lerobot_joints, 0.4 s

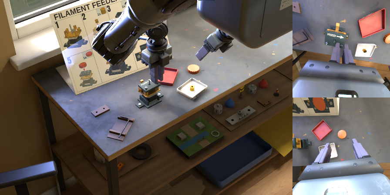R joints 13 52 -69 108 2 -52 -109, 390 -215 125, 53 5 -85, 9 -100 0, 67. L joints 38 5 -66 63 -73 -52 -50, 407 0 102, 0 1 -100, 3 -100 -1, 13. Torso joints 712. Base. Camera -629 799 1148, 61 -44 -66, -60 -80 -2
{"right_j1.pos": 13.1, "right_j2.pos": 51.7, "right_j3.pos": -68.5, "right_j4.pos": 108.4, "right_j5.pos": 2.1, "right_j6.pos": -51.7, "right_j7.pos": -109.2, "right_grip.pos": 72, "left_j1.pos": 38.1, "left_j2.pos": 5.4, "left_j3.pos": -65.7, "left_j4.pos": 63.5, "left_j5.pos": -73.2, "left_j6.pos": -52.0, "left_j7.pos": -49.9, "left_grip.pos": 14, "t1.pos": 712.4, "forward.pos": 0.0, "left.pos": 0.0, "turn_left.pos": 0.0}

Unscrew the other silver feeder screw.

{"right_j1.pos": 13.1, "right_j2.pos": 51.6, "right_j3.pos": -68.5, "right_j4.pos": 108.4, "right_j5.pos": 2.0, "right_j6.pos": -51.7, "right_j7.pos": -109.2, "right_grip.pos": 72, "left_j1.pos": 46.0, "left_j2.pos": 6.1, "left_j3.pos": -81.5, "left_j4.pos": 63.2, "left_j5.pos": -68.7, "left_j6.pos": -39.2, "left_j7.pos": -94.7, "left_grip.pos": 14, "t1.pos": 712.4, "forward.pos": -0.1, "left.pos": 0.2, "turn_left.pos": 0.0}
